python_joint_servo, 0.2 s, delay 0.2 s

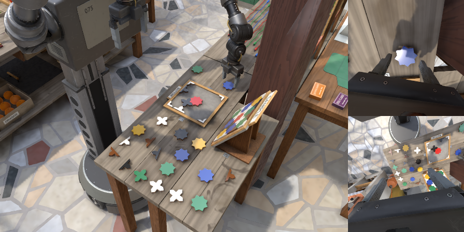R joints 138 11 -86 124 -69 45 -146, 313 -46 1332, 0 0 -100, 0 100 0, 110. L joints 71 59 -110 89 -54 -9 15, 436 480 844, 0 0 -100, 97 -24 0, 73. Torso joints 864. Base. Camera 944 -603 1879, -42 51 -75, 78 63 0
right.servo_j([2.406, 0.193, -1.494, 2.168, -1.207, 0.791, -2.550])
right.gripper.move(0.110)
left.servo_j([1.242, 1.036, -1.916, 1.553, -0.939, -0.157, 0.257])
left.gripper.move(0.073)
torso.move(0.864)
base.move(0.000, 0.000, 0.000)

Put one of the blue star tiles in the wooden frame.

right.servo_j([2.407, 0.192, -1.493, 2.169, -1.207, 0.791, -2.549])
left.servo_j([1.192, 1.009, -1.918, 1.500, -0.887, -0.154, 0.232])
